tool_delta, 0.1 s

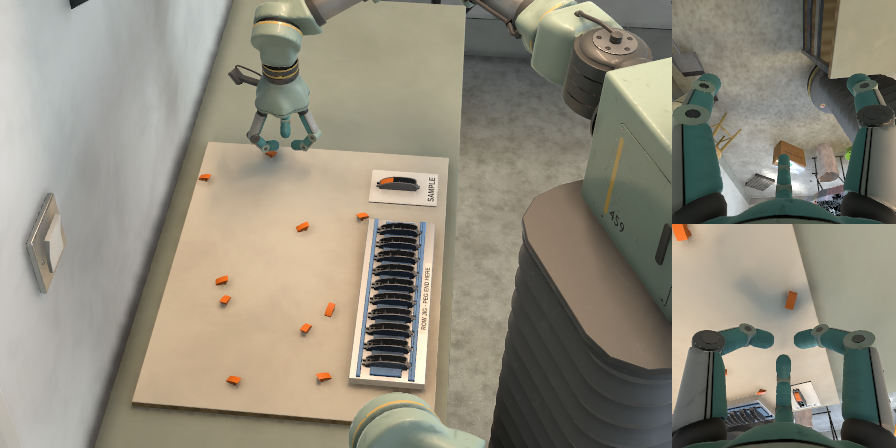R -97 1233 1411, 1 100 -1, 85 0 52, 26, tips 0 -21 132, 18 10 133, -19 10 133. L 49 1007 498, 0 100 0, -31 0 95, 142, tips 0 82 147, 71 -41 147, -71 -41 147. Base. Camera 2113, -1 71 70, 100 1 0

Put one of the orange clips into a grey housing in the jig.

R523493515500502526501t500500501i500500500m500500500 L500500500500500500500 B500500500
